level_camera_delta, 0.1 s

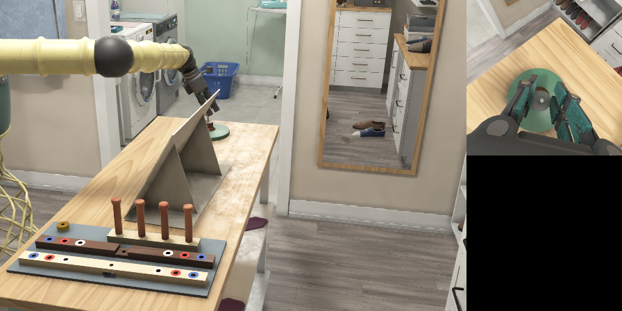R -80 608 1862, 44 88 16, 33 1 -94, 32. Camera 715, 0 40 92, 100 -1 0

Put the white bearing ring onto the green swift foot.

R499519500500500500468
